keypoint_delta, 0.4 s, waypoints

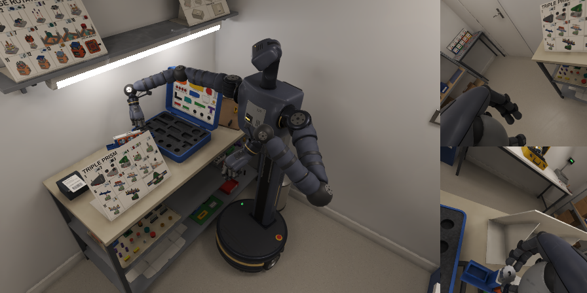R -444 980 1350, 0 100 0, 41 0 -91, 23, tips 15 27 124, 24 65 125, 6 64 125, -10 40 66, -21 39 60. L 70 804 789, 0 100 0, 94 -1 33, 21, tips 15 -29 125, 24 -65 125, 7 -65 125, -10 -41 66, -21 -39 60. Base. Camera 1192, 1 64 77, 100 -2 0

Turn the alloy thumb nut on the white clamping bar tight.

R501501500514500486486500517t501512497i499492498m500497498r500500496l501500496 L500500500505500502496500499t500500500i500500500m500500500l499500499 B500500500
